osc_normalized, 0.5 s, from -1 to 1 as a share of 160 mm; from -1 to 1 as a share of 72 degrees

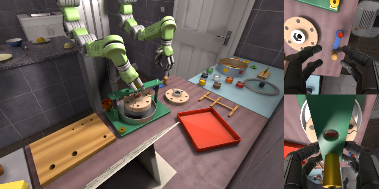R 573 -116 171, 4 39 -92, -99 10 0, 25, tips 19 -22 145, 18 20 144, -18 27 146, -18 -26 146. L 493 173 171, 0 0 -100, -99 -11 0, 42, tips 18 29 146, 18 -29 147, -18 -28 147, -18 29 147. Base. Camera 1055 -492 590, -61 53 -59, 65 76 1

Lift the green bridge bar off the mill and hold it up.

[0.000, 0.000, 0.000, 0.000, 0.000, 0.000, 0.83, 0.001, -0.008, 0.000, 0.000, 0.018, 0.006, 0.000, 0.006, 0.007, 0.000, -0.007, 0.007, 0.000, 0.000, 0.000, 0.000, 0.000, 0.000, 0.11, 0.000, 0.084, 0.010, 0.000, -0.086, 0.009, 0.000, -0.084, 0.012, 0.000, 0.083, 0.009, 0.000, 0.000, 0.000]
